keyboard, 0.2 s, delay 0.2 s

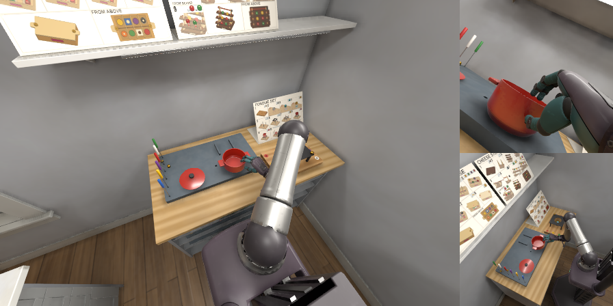R 88 730 544, -63 56 53, -39 -83 40, 36, tips 15 21 124, 24 73 126, 6 72 125, -10 40 66, -22 40 59. Base. Camera 832, 0 76 65, 100 0 0

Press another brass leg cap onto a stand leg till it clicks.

> a1 r3 s1
